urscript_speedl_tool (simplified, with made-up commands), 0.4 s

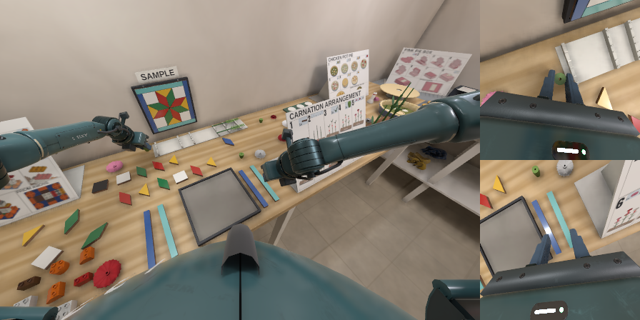R 106 412 333, -13 87 48, 97 0 26, 39. L -423 481 547, 3 87 50, 100 0 -6, 21. Base. Head 0 46. Camera 533, 0 72 70, 100 0 0

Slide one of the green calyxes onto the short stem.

right: speedl(in_tool([0.156, -0.075, 0.111, 0.00, 0.00, 0.00]), a=5)
right: rq_move(165)
left: speedl(in_tool([0.028, 0.193, -0.109, -0.30, 0.01, 0.51]), a=5)
left: rq_move(230)
set_base([0.000, 0.000, 0.000])
set_head([0.00, 0.00])
